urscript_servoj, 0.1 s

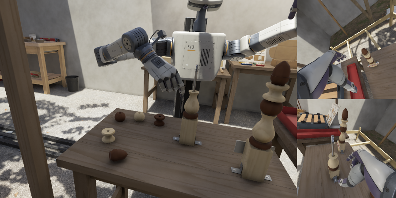R joints 77 52 -63 95 104 -67 10, 561 -153 936, -26 36 -89, 79 62 2, 46, tips 15 5 124, 15 89 126, 6 44 74, -10 41 66, -21 40 59. L joints 122 35 -78 78 84 -98 42, 589 195 1196, 0 0 -100, -100 0 0, 96, tips 15 12 123, 21 -106 124, 4 -106 125, -13 -107 122, -28 -104 102. Torso joints 548. Base. Camera 1185 -204 1131, -93 -6 -35, -8 100 4
servoj([1.3434, 0.9024, -1.0924, 1.6560, 1.8227, -1.1721, 0.1680]) # right
rq_move(134) # right
set_thumb([0.015, 0.005, 0.124]) # right
set_index([0.015, 0.089, 0.126]) # right
set_middle([0.006, 0.044, 0.074]) # right
set_ring([-0.010, 0.041, 0.066]) # right
set_little([-0.021, 0.040, 0.059]) # right
servoj([2.1322, 0.6193, -1.3572, 1.3650, 1.4697, -1.7168, 0.7317]) # left
rq_move(0) # left
set_thumb([0.015, 0.012, 0.123]) # left
set_index([0.021, -0.106, 0.124]) # left
set_middle([0.004, -0.106, 0.125]) # left
set_ring([-0.013, -0.107, 0.122]) # left
set_little([-0.028, -0.104, 0.102]) # left
set_torso([0.548])
set_base([0.000, 0.000, 0.0000])

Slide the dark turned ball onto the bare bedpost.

servoj([1.2598, 1.0123, -1.0442, 1.6663, 1.9417, -1.2352, -0.0426]) # right
rq_move(128) # right
set_thumb([0.015, 0.004, 0.124]) # right
set_index([0.015, 0.090, 0.125]) # right
set_middle([0.006, 0.043, 0.073]) # right
set_ring([-0.010, 0.040, 0.066]) # right
